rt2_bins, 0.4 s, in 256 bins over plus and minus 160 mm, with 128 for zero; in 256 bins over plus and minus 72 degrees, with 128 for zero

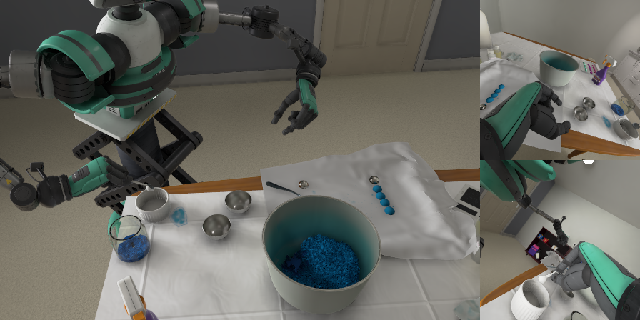R 230 -290 139, 38 58 -72, 40 60 69, 0, tips 18 37 125, 18 48 124, 6 45 62, -10 43 56, -22 42 51. L 510 12 186, -46 -64 -61, -82 58 1, 22, tips 15 -21 124, 15 -73 126, 7 -43 74, -10 -40 66, -22 -39 60. Camera 805 -731 763, -38 65 -66, 89 46 -5

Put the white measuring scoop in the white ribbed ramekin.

0 130 125 111 127 130 128 255 128 128 128 128 129 129 128 128 128 128 128 128 128 128 128 128 128 128 128 128 128 196 128 128 128 128 128 128 128 128 128 128 128 128 128 128 128
